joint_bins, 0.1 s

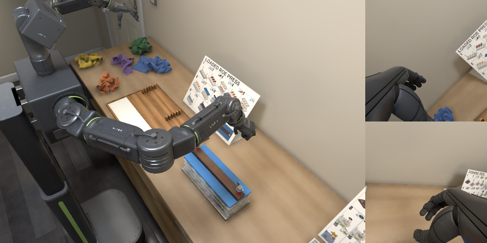R joints 113 67 -117 84 79 -59 66, 591 -443 308, 6 25 -97, 77 -63 -12, 24, tips 13 21 104, 20 58 106, 5 58 105, -8 33 55, -18 33 50. L joints 142 78 -120 113 83 -63 32, 512 345 452, 20 -2 -98, -98 9 -20, 81, tips 13 10 103, 18 -89 104, 3 -90 105, -11 -90 102, -24 -88 86. Torso joints 862. Base. Camera 17 -903 1082, 39 59 -71, 84 -55 0

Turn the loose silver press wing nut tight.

121 128 134 122 147 132 95 74 128 128 128 128 128 128 128 128 128 128 128 128 128 128 128 128 128 128 128 128 128 128 255 128 128 128 128 128 128 128 128 128 128 128 128 128 128 128 128 128 128 128
